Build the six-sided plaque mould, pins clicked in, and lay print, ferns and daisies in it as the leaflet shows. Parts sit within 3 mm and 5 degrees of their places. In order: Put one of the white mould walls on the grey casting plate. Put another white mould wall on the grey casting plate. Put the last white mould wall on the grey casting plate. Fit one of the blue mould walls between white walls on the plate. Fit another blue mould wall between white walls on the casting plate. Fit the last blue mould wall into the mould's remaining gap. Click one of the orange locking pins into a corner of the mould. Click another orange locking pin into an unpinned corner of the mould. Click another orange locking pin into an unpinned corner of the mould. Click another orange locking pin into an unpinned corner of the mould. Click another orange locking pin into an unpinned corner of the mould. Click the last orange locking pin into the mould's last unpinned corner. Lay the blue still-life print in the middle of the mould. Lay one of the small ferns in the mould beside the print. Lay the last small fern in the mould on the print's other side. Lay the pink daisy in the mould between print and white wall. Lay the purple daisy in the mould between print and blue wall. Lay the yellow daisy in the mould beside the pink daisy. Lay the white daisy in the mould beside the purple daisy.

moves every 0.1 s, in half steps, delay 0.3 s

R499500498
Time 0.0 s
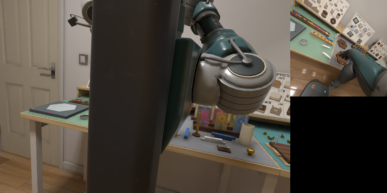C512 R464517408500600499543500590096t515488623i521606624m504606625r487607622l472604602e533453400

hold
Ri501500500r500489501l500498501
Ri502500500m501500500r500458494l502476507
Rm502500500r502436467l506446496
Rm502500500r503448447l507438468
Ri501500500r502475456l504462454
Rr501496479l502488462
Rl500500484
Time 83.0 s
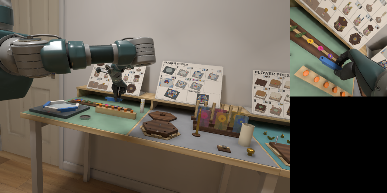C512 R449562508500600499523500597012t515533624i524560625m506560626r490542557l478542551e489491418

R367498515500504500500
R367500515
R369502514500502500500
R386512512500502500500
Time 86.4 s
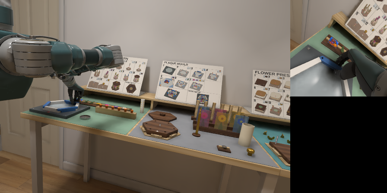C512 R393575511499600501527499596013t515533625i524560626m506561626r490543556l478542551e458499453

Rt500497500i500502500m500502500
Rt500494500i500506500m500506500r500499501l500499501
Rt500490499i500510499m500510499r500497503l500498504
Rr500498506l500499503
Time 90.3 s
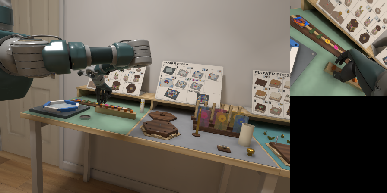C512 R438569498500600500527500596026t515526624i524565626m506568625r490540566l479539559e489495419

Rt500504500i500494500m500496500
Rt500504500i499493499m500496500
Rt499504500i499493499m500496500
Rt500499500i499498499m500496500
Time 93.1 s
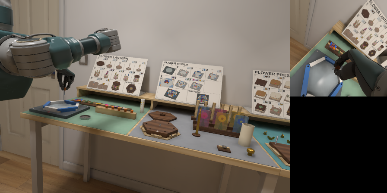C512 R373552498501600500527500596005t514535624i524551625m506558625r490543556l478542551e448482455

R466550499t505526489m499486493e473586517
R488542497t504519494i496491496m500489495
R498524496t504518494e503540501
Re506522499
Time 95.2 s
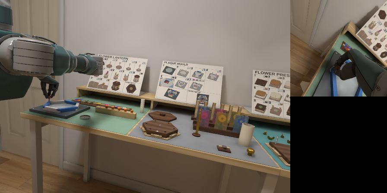C512 R359566500502600498527501596006t515534624i523552625m507558625r490543556l478542551e434512463

R502514499t504526489e505530496
R502516499t502524490i495493497m501484492e503522496
R499518498e499516498
R499520498e499514498
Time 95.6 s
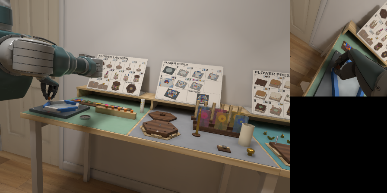C512 R359568500502600498527501596000t517537623i525546623m504559625r490543556l478542551e434516462

R499522498t504522491m499484493
R498500501500500500500t504524490
hold
R500500500
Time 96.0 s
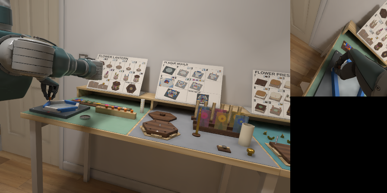C512 R359569500501600499527501596001t514538623i522546623m507562626r490543556l478542551e434518462

hold
Rm499481491
hold
R501502497
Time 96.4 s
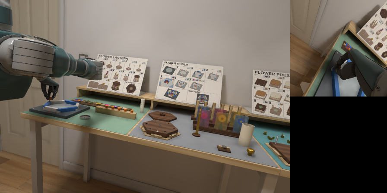C512 R359569500502600499527501596000t513539623i522545623m507563627r490543556l478542551e434517462

R501504497
R501508497
R501512497t507522490i499496498
R501516497
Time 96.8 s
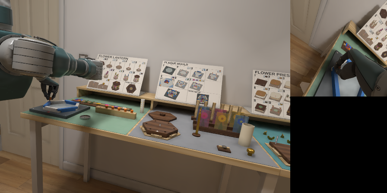C512 R359569500502600499527500596000t512539623i522544622m507563627r490543556l478542551e434517462

R501520497497500499500
R500522500
R499526498t506523490i499496497m498482492
R499500498500500500500
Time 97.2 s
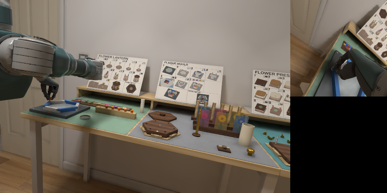C512 R359569500502600500527500596000t512539623i522544622m507563626r490543556l478542551e434517462

hold
hold
hold
hold
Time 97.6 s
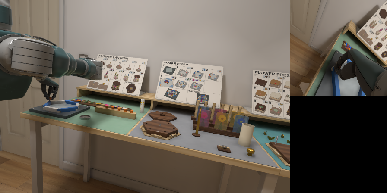C512 R359569500502600500527500596000t513539622i522544622m505563626r490543556l478542551e434517462

hold
R501504497497500499500
R501508497
R501510497
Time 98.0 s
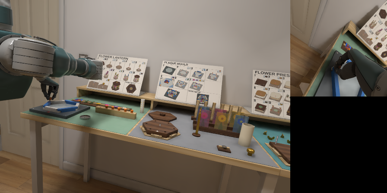C512 R359569500502600500527500596000t513539622i522544622m505563626r490543556l478542551e434517462

R501514497t504522491m501481492
R501518497
R499522498
R499524498t505522490i498496498m499481492
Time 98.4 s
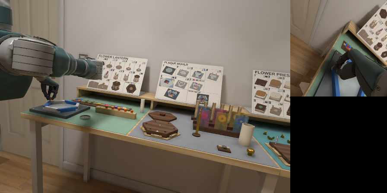C512 R359569500502600499527500596000t513539622i522544621m505563626r490543556l478542551e434517462

R498500501500500500500
R500500500498500501500
hold
hold
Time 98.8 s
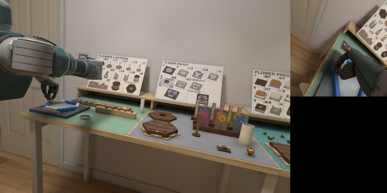C512 R359569500503600500528500596000t512540622i522544622m506564627r490543556l478542551e434517462

hold
hold
R500502496
R499500494499498498500
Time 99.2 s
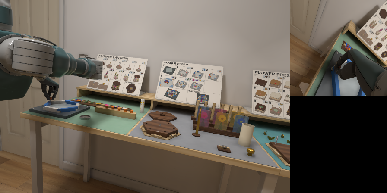C512 R359569500502600499528500596000t512539622i521544621m506564627r490543556l478542551e434516462

R499500494500498496500
R497500493501500493500
R496500491503500492500
R493500490504500489500
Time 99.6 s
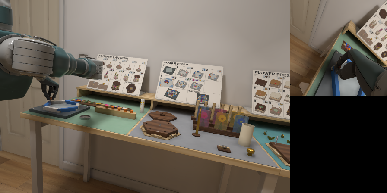C512 R359569500504600500527499596000t511539622i521544621m506564627r490543556l478542551e433516462

R495500489504500489500t506515495i500499500m499483493
R497500493503500492500t506514495
R497500495
R498502496501500497500t506518493i499498499
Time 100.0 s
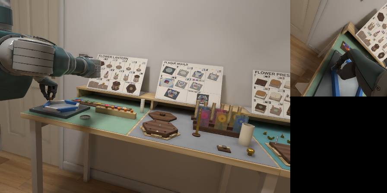C512 R359569498511599502527495596000t511540622i521544622m506564627r490543556l478542551e430514463

Rt506520492i499496498m500482492
Rt506523490i499495497m500480491
hold
R501506497e505516497
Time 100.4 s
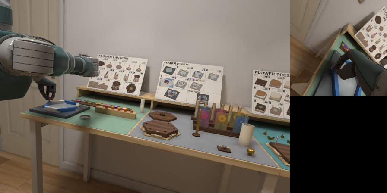C512 R359569498513599504527493596000t512539623i522544622m505564627r490543556l478542551e428514464

R499510498i498495498e503526496
R498514496498500501500e505528496
R501518497e505526496
R501520497e505524496
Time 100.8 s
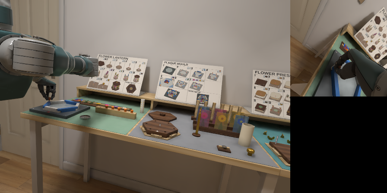C512 R359569498513599504527493596000t513540623i522544622m505563627r490543556l478542551e428516463

R499522498
R499518498
R499518498
R501520497t504522490i498494497
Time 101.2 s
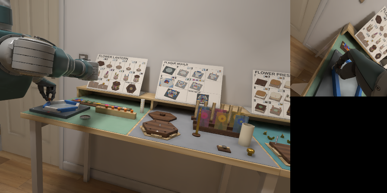C512 R359571498513599503526493596000t513540623i522545623m505563627r490543556l478542551e428520463

R501524497
R498500501500500500500
R499500498
R500502500498500501500
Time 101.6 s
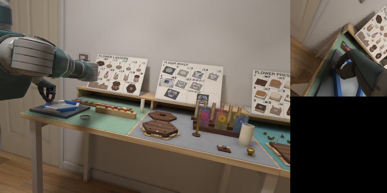C512 R359571498513599504526492596000t513540623i522545623m504563626r490543556l478542551e428520463

R501502497t506523490
hold
hold
R500500496t505520491m501482492
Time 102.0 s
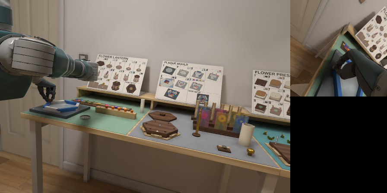C512 R358571498513599504526493596000t512540623i521545623m504563627r490543556l478542551e428519463

Rt502510497i500497499m501492497
R499500498t500499500i500501500m500499500
R497500499t500499500m499501500
R496500500t500499500i500503500m499501500
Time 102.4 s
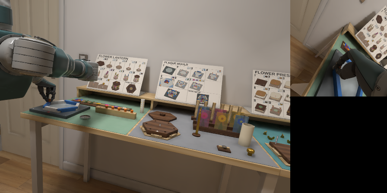C512 R358571498513599503526493596000t512540623i522544623m505564627r490543556l478542551e428519463

R496498500t501498500i500504501m500502500
R497496499t501497500i500505501m500503500
R497494499t502490501i502517503m501508499r500499504l500499504
R499484498t503488501i502524502m502510498r500499503l500499503
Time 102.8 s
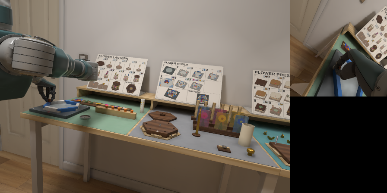C512 R358571498513599503526493596004t511538623i521546622m503566627r490543556l478542551e428519463

R501470497t502490501i501523501m502506498r500498507l501498506
R501444497i501514500m502500499r500499504l500499503
R506422499t501497501i501503501m501495500l500500503e511442504
R525418497498500501500t501498500r500500502l500500502e531418501
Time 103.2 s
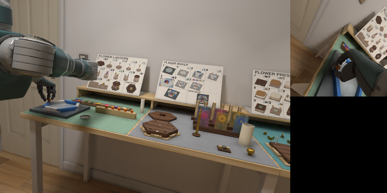C512 R358568498513599503527493596031t514526624i523568625m505575625r490541560l478540555e428517463

R552430497499500503500t501499500r500500502e555416489
R587456496500500504500r500500502e588450476
R613480495498500505500i500499500r500500502l501500501e612484462
R625496493498500505500e628502448
